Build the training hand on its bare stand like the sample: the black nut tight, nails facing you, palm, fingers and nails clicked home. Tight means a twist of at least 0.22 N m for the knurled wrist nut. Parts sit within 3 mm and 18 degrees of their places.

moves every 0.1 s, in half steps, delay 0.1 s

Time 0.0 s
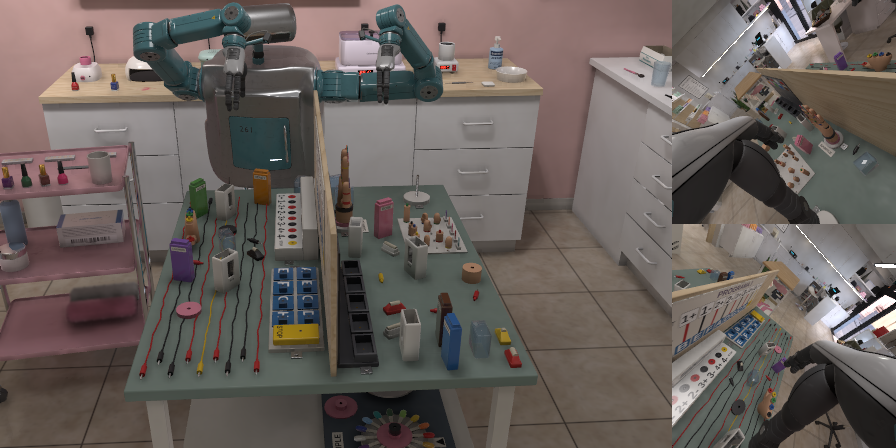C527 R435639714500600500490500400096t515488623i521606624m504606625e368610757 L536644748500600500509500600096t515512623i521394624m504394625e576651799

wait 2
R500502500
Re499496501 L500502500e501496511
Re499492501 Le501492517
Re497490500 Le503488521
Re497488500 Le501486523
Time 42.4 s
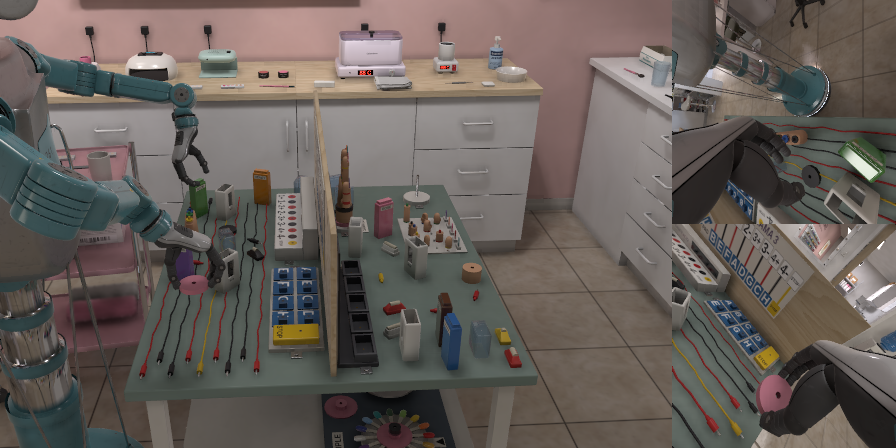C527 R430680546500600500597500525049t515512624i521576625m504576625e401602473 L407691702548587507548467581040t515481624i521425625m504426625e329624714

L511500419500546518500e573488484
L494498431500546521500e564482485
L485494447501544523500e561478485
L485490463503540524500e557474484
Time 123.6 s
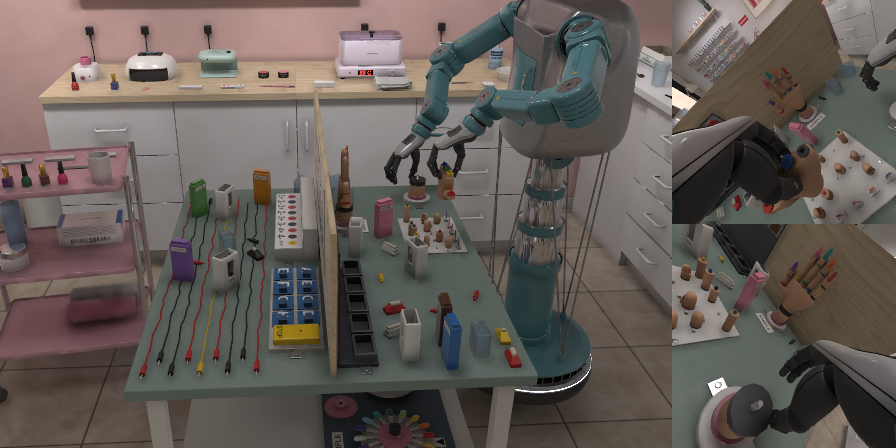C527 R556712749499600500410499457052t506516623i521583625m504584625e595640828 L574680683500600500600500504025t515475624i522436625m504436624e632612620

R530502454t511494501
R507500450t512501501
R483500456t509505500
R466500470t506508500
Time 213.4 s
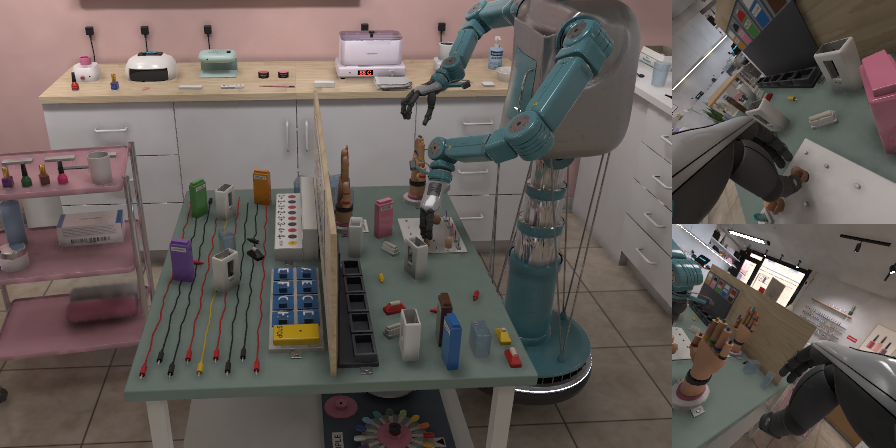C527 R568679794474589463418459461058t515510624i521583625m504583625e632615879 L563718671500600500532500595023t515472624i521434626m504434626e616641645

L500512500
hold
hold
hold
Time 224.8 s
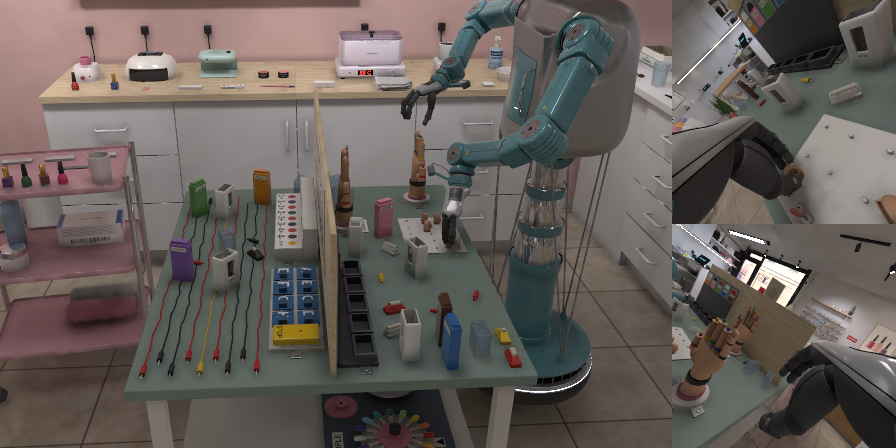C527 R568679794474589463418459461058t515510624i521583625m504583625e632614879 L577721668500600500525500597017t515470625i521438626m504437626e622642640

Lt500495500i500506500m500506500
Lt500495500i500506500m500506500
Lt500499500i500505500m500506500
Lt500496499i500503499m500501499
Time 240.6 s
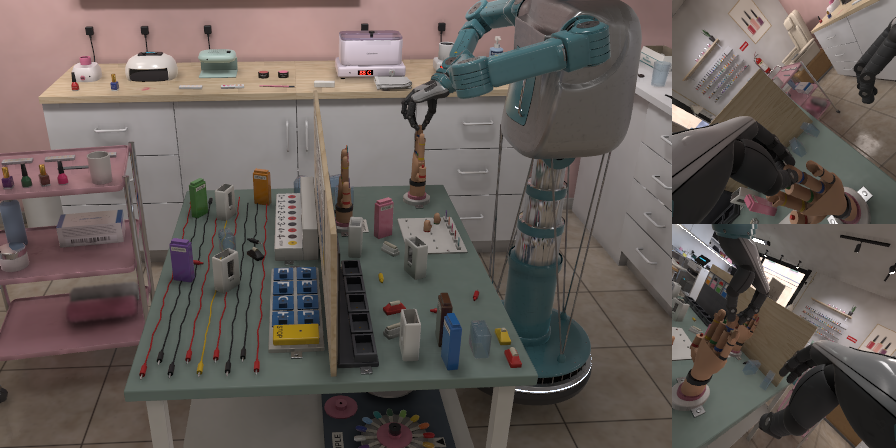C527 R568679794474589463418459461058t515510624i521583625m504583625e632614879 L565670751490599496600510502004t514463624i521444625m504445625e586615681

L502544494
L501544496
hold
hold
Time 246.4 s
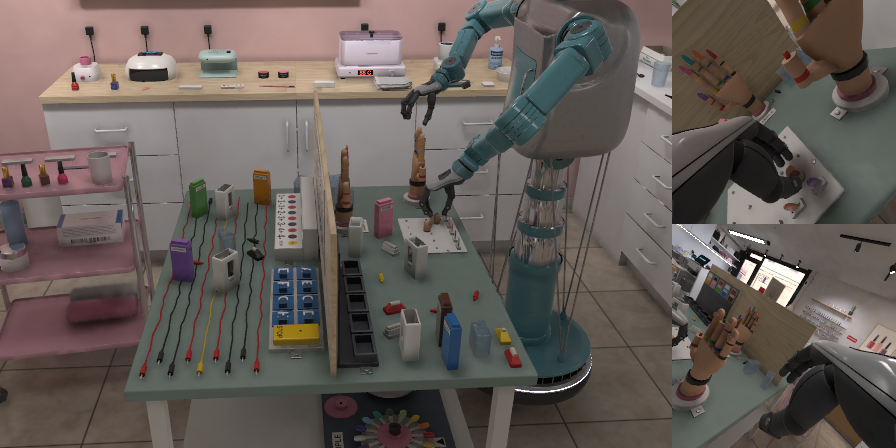C527 R568679794474589463418459461058t515510624i521583625m504583625e632615879 L575720706501600500600499495025t515473624i522434625m504433625e609631643

L500504500
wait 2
Lt500496500i500505500m500504500
hold
Lt500496500i500505500m500504500
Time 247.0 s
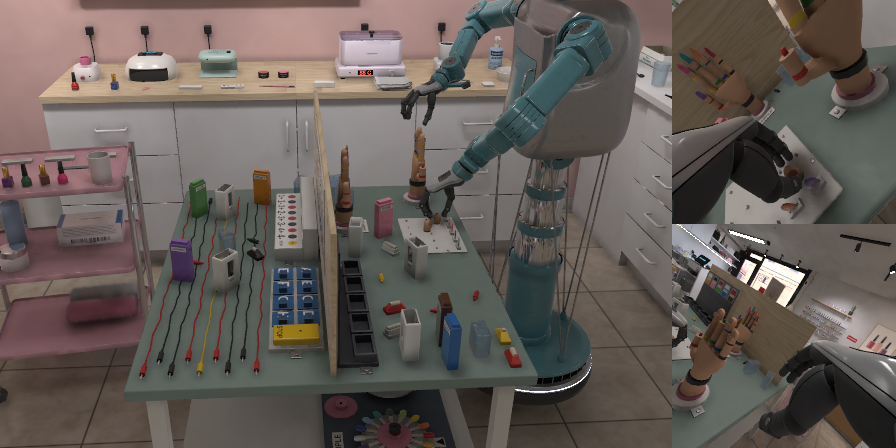C527 R568679794474589463418459461058t515510624i521583625m504583625e632615879 L575721706501600500600499495021t515471624i522436626m504435625e609632644

Lt500496500i500505500m500504500
Li500505500m500504500
Lt500497500i500506500m500504500
Lt500496500i500506500m500504500
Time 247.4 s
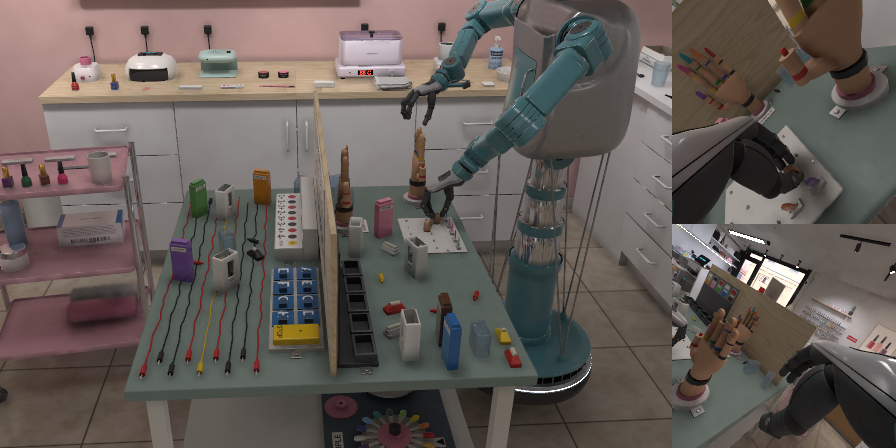C527 R568679794474589463418459461058t515510624i521583625m504583625e632615879 L575721706501600500600499495012t515467624i522441626m504439625e609632644

Li500506499m500504500
Lt500501500i499501499m500505500
Lt500497499i499503499m500500499
Lt501491497i499505498m500500499
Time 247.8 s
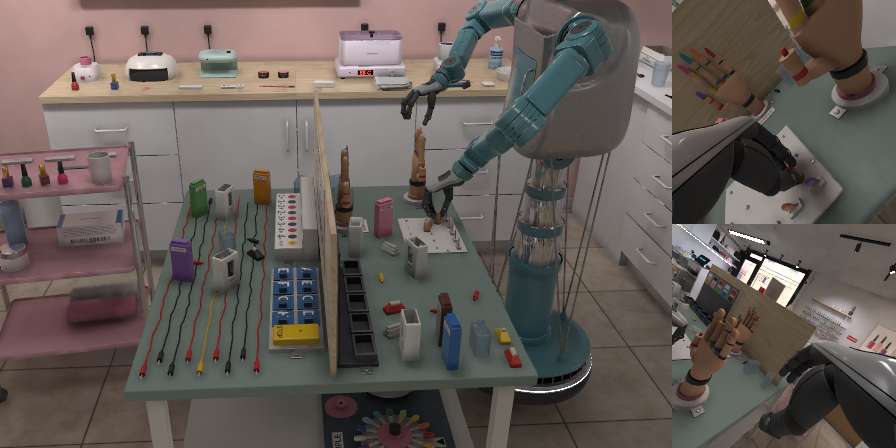C527 R568679794474589463418459461058t515510624i521583625m504583625e632615879 L575721706501600500600499495007t515467625i522446626m504443626e609632644

Lt501490497i500506498
L500492500m500502499
L500476503t501493498
L499458507e493476493
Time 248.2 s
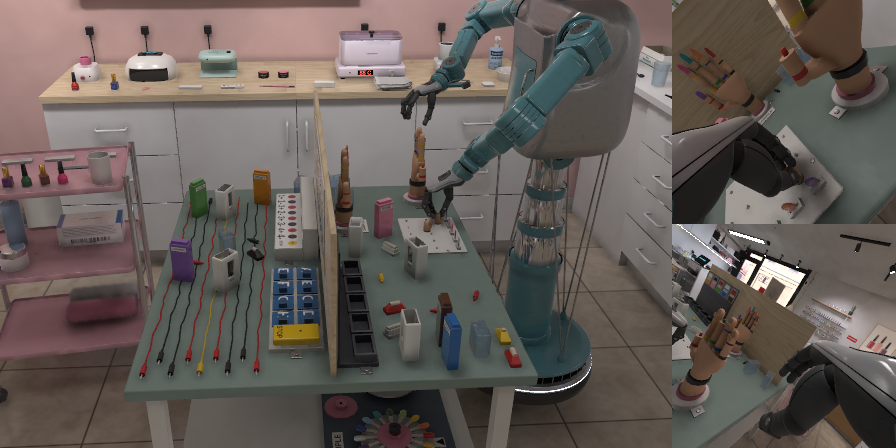C527 R568679794474589463418459461058t515510624i521583625m504583625e632615879 L575720706501600500600499495006t515465624i522446625m504442625e609631643

L497440516501502501500e486468495
L493426523e481464497
L492414530500502500500e479462500
L491404535499504499500t501492498m500503499e475458504
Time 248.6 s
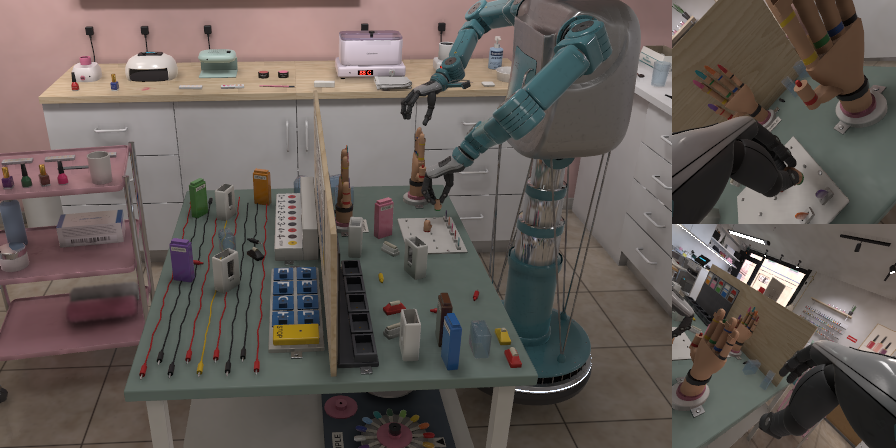C527 R568679794474589463418459461058t515510624i521583625m504583625e632615879 L574709709500600500600500494006t515465624i522446625m504442625e607626642

L491402537i499506498e472458510
L491402537500504500500e470452513
L491402540500504500500t501491497
L491402540500504500500t501490497i499507497m501504498
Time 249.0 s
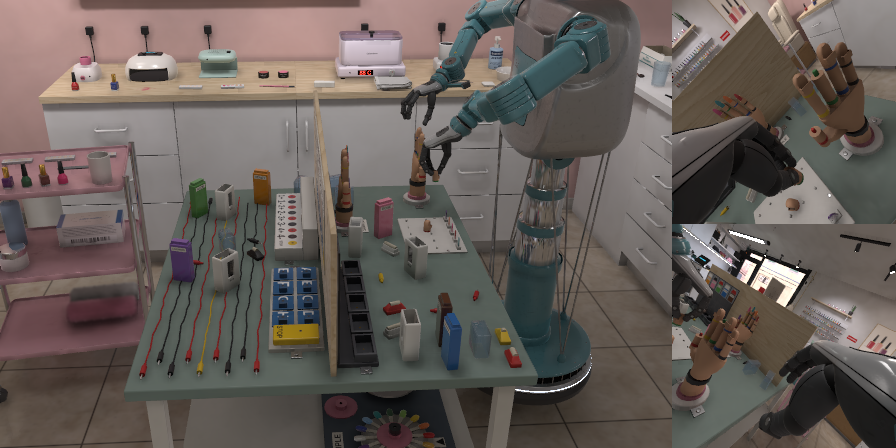C527 R568679794474589463418459461058t515510624i521583625m504583625e632615879 L572688716500600500600500492005t515465624i522447625m504442625e601617644

L490402539500504500500
L490404542500506500500e472446526
L489406546i499507498e470444534
L485420559500504500500e466454550
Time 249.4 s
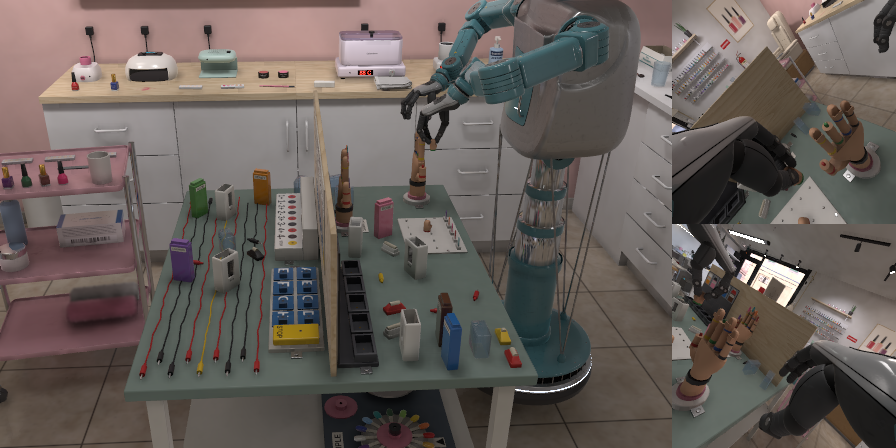C527 R568679794474589463418459461058t515510624i521583625m504583625e632614879 L570668724500600500599500488005t515464624i521447625m504442625e595607648

L481446576500504500500e462468570
L479480581
L483514570500502500500
L487536548501502501500
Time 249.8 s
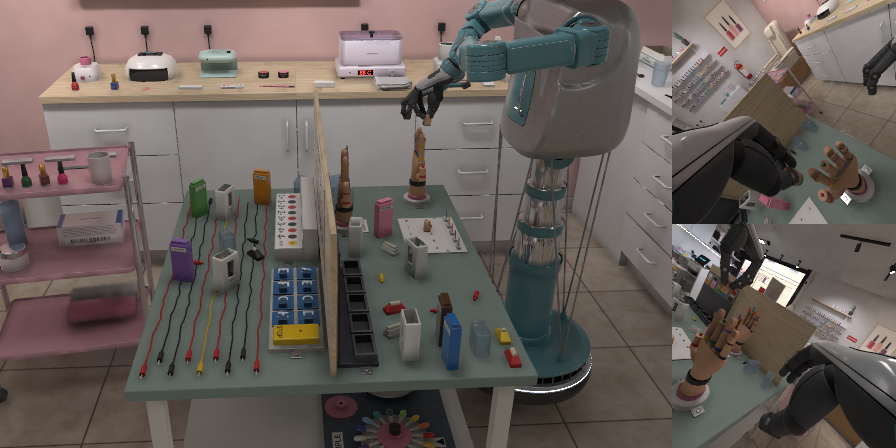C527 R568679794474589463418459461058t515510624i521583625m504583625e632615879 L567656739500600500599500486005t515464624i521447626m505442625e588600662

L494542522
L499532507
L500516500
hold
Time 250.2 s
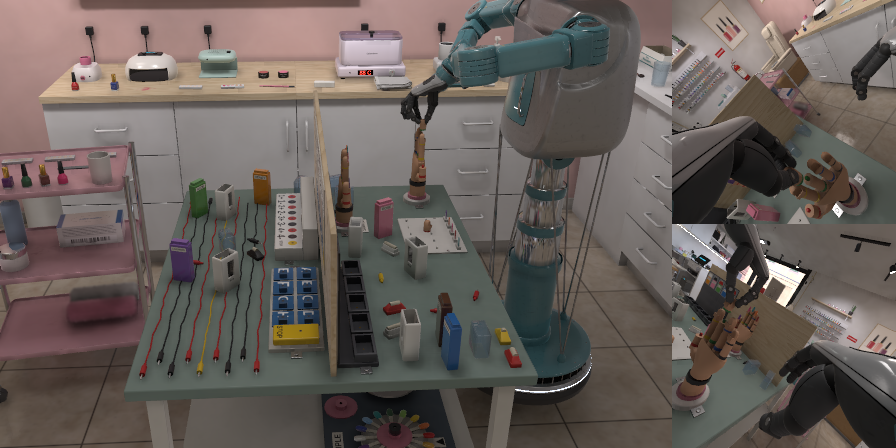C527 R568679794474589463418459461058t515510624i521583625m504583625e632614879 L565663745500600500599500485005t515464624i521447626m505442625e586605668

hold
hold
L500504500501500501500
L500506503502500504500
L500512503505500507500
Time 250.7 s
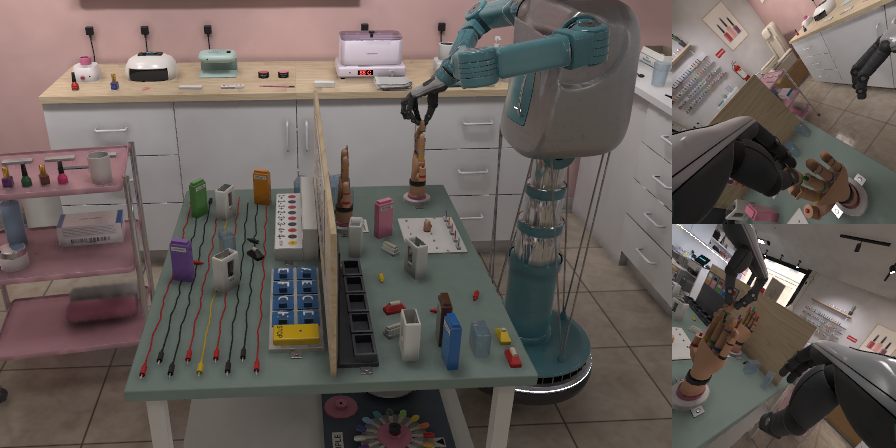C527 R568679794474589463418459461058t515510624i521583625m504583625e632614879 L565664745499600501599501485005t515464624i521447626m505442625e586605668

L502514504505500510500
L501514501503500508500
L500510503503500505500
L500510503
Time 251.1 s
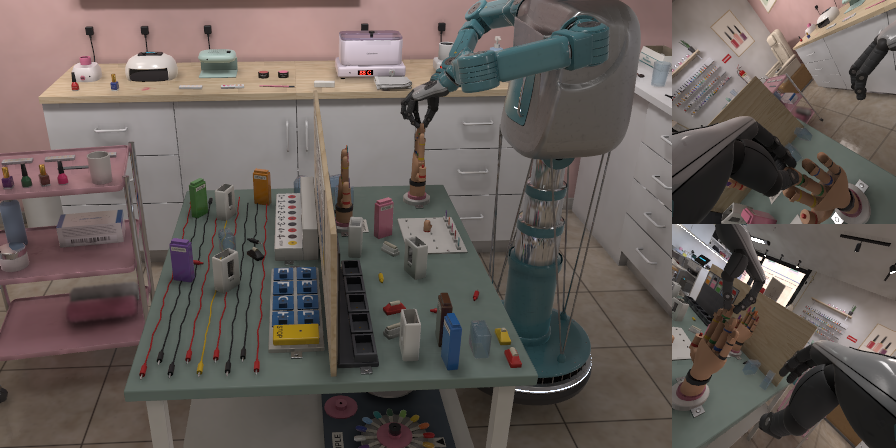C527 R568679794474589463418459461058t515510624i521583625m504583625e632614879 L565667746493600504599507485005t515464624i521447626m505442625e587609668

L500508500
hold
hold
L500502500
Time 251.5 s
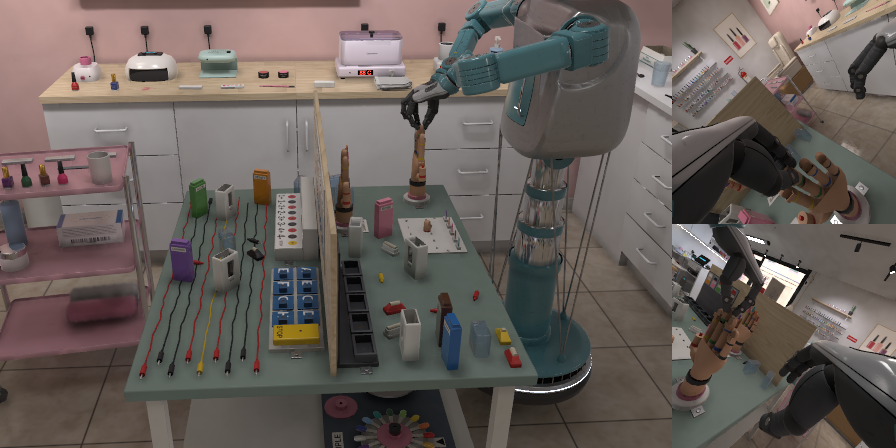C527 R568679794474589463418459461058t515510624i521583625m504583625e632614879 L565668746492600505599508485005t515464624i521447626m505443625e587609668

hold
hold
L500506500t501485495i499510496m500506498
L500510500t502483494i499511495
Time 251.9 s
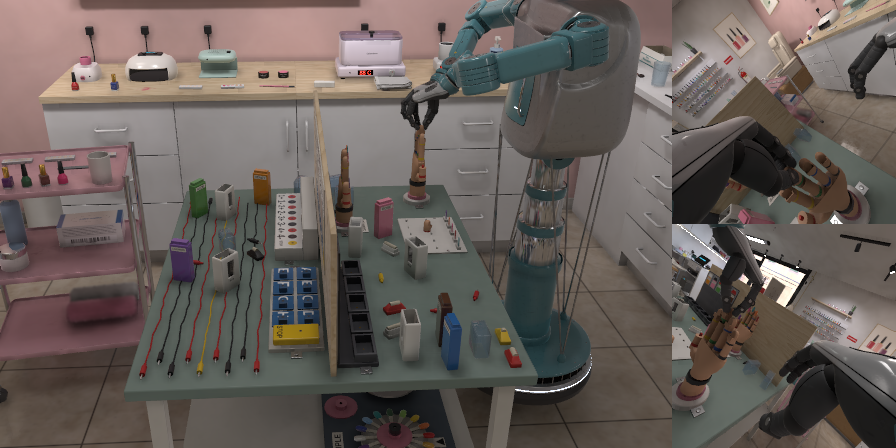C527 R568679794474589463418459461058t515510624i521583625m504583625e632614879 L565668746493600504599508485005t515464624i521447626m505443625e587609668

L501514499m500506497
L501518499t502483494e500504500
L503524497e500506500
L501526496
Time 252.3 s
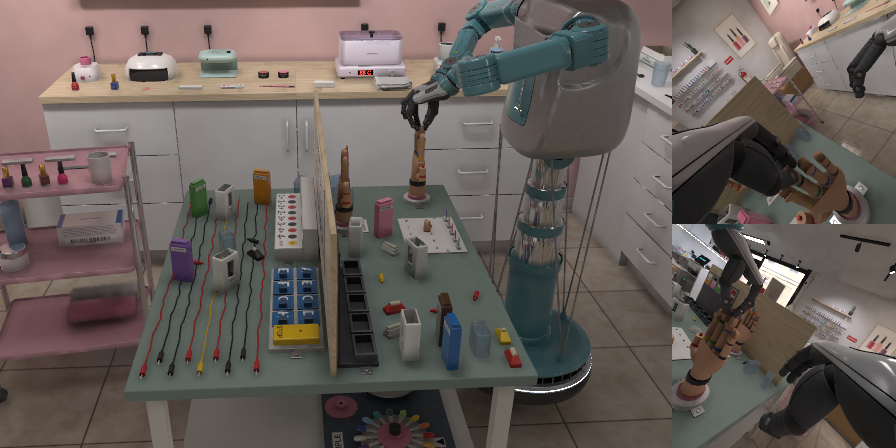C527 R568679794474589463418459461058t515510624i521583625m504583625e632614879 L565669746492600505598509485003t515464624i522448625m504443624e587610668

L502530494i498512495m500505498
L503530497
hold
hold
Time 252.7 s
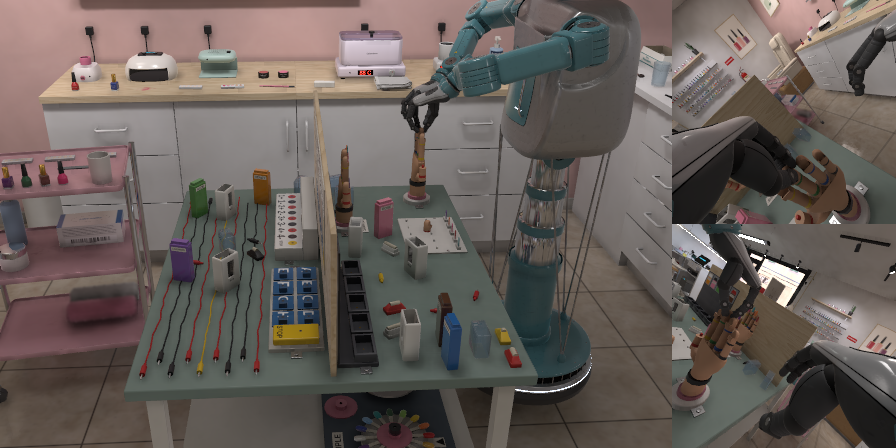C527 R568679794474589463418459461058t515510624i521583625m504583625e632615879 L565670746491599505598509485003t515463623i521447625m503442624e587611668

hold
L500518497t501492498i500506498m501503499
L500508497t500499500i500499500m500501500
L499506499t500501500m500499500
L500504500t500502500i499498500m500498500
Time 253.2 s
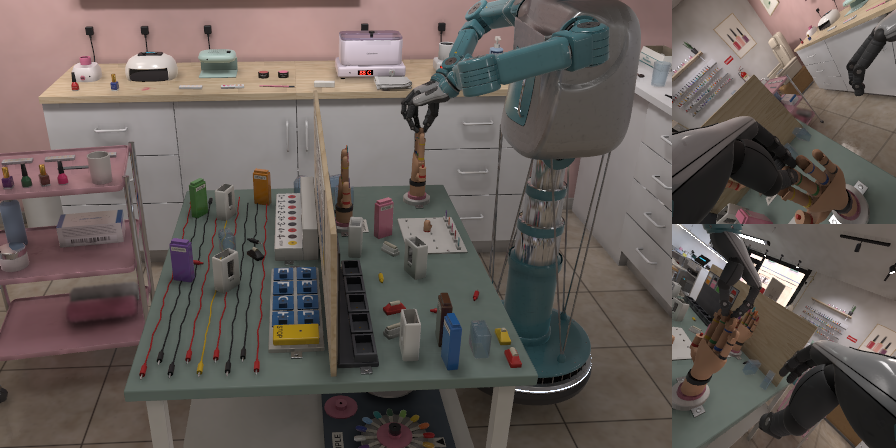C527 R568679794474589463418459461058t515510624i521583625m504583625e632615879 L565670746492600505599508485005t515463624i521447625m504441625e587610668

L500488497t500502500i500498500m500498500
L499474492t500503500i500497500m500497500
L498474466500502500500t500509500i500487499m500491500e509476463
L499492438500506500500m500493500e523478432
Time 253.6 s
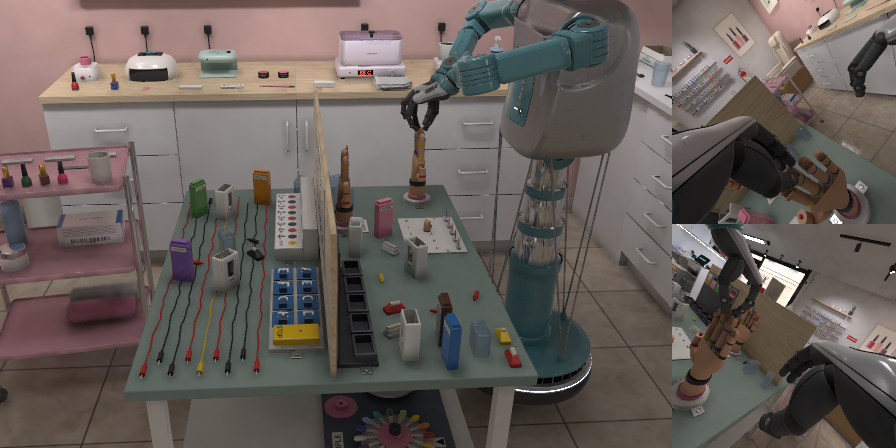C527 R568679794474589463418459461058t515510624i521583625m504583625e632615879 L565668745493600504599508485010t514466624i521444625m503438625e587609667

L497520412499512499500i500492500m501496500e541492405
L498544402500516497500t501502501e555502399
L498556400498520496500
L500558401498522496500
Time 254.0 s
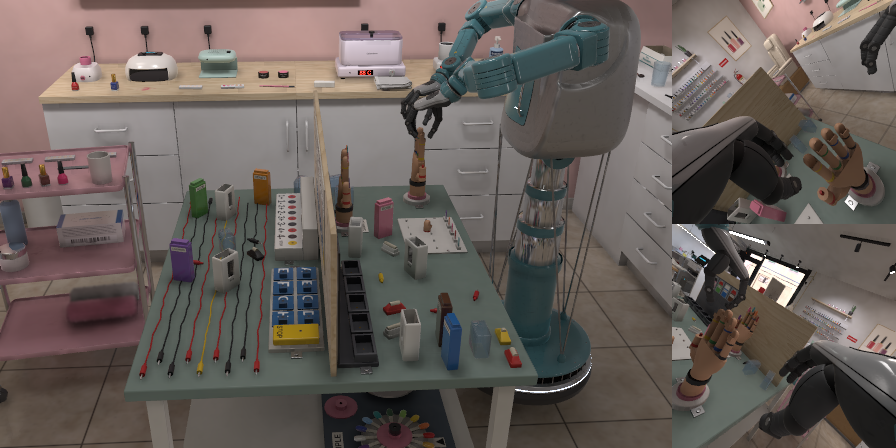C527 R568679794474589463418459461058t515510624i521583625m504583625e632614879 L565671729494600504597507478027t514474624i521432625m504432625e595607650

L498558400496524496500
L500560401496526496500e564494437
L497562404497526497500e556490448
L497568409498524496500
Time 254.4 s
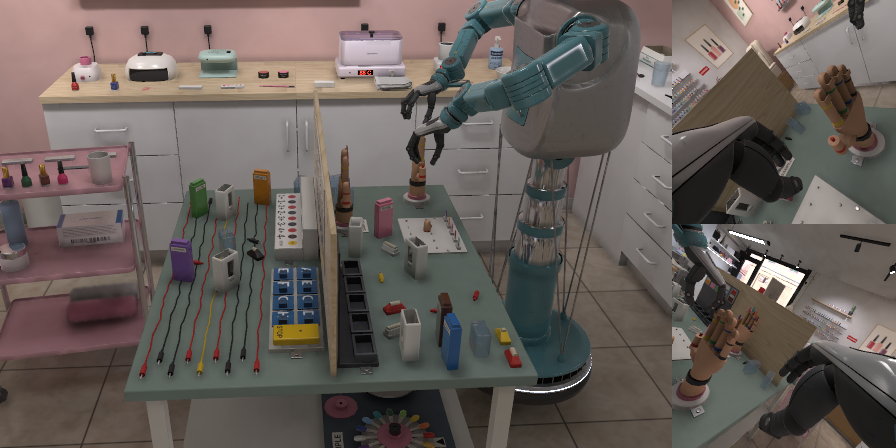C527 R568679794474589463418459461058t515510624i521583625m504583625e632614879 L565683708497600503592503461027t515474625i521432625m504432625e609607633

L498582426497524495500
L501592445497522497500
L501594469497518497500
L502588486497514497500
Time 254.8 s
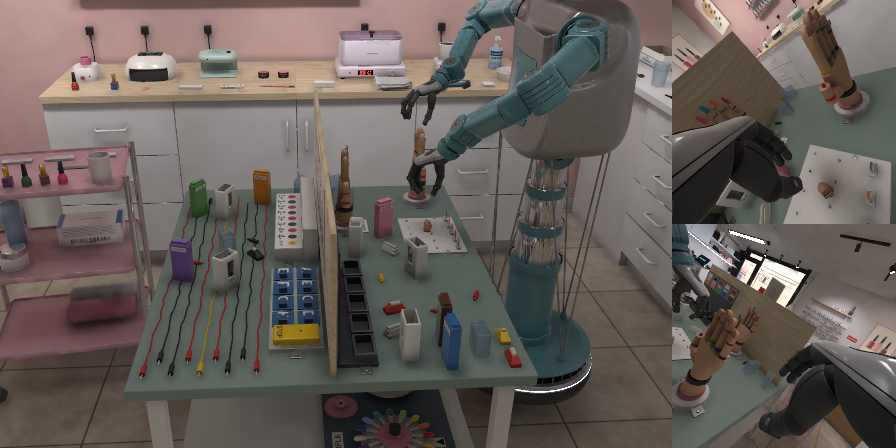C527 R568679794474589463418459461058t515510624i521583625m504583625e632614879 L564700692500600501584500446027t515474625i521432625m504432625e615609628

L500570497499510499500
L500550500500506500500
L500526500
hold
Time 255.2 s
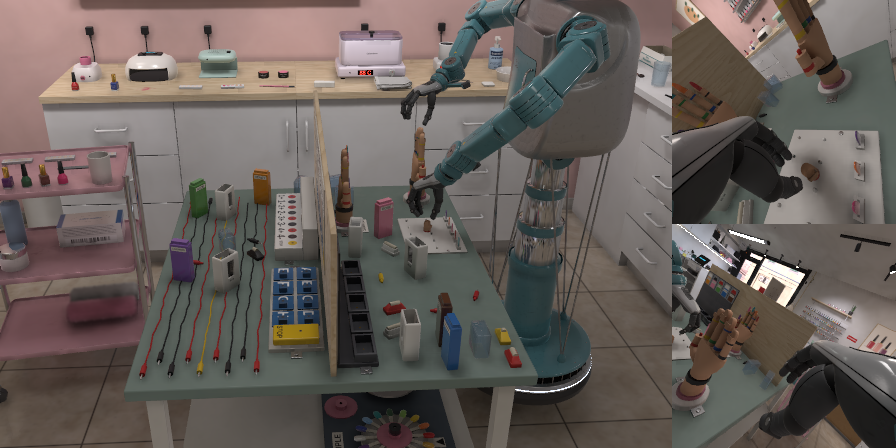C527 R568679794474589463418459461058t515510624i521583625m504583625e632614879 L565715691502600500579499439027t515474625i521432625m504432625e613617632

hold
hold
L500500500
L502502504499502501500
L506506508499508501500
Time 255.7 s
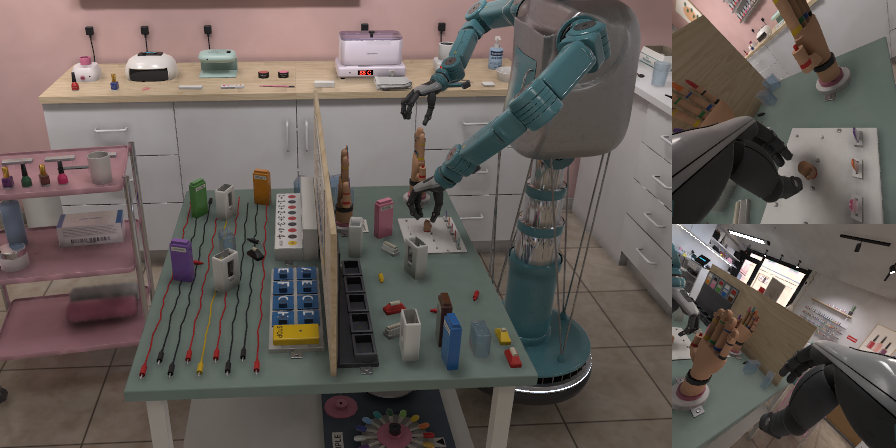C527 R568679794474589463418459461058t515510624i521583625m504583625e632615879 L565716690501600500579499439027t515474625i521432625m504432625e613618632

L511512515501512501500
L512518516501512501500
L509520514501508501500
L503518505500504500500
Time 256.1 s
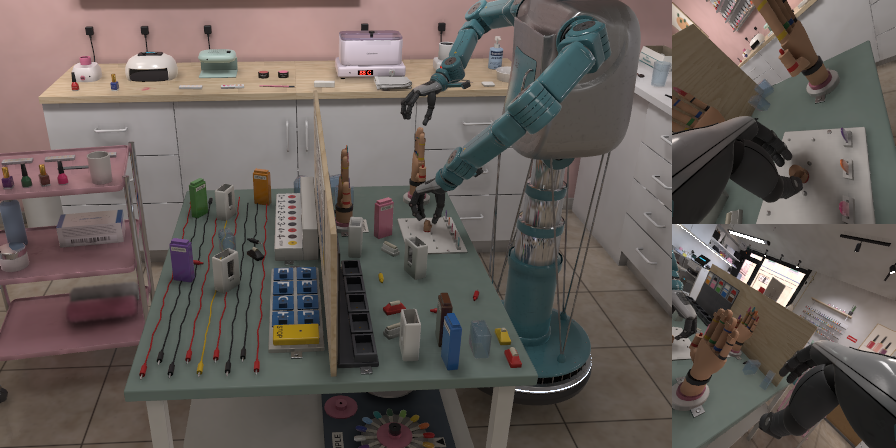C527 R568679794474589463418459461058t515510624i521583625m504583625e632615879 L567719694500600500574500433027t515474625i521432625m504432625e613621634

L501514501
hold
L500502500
hold
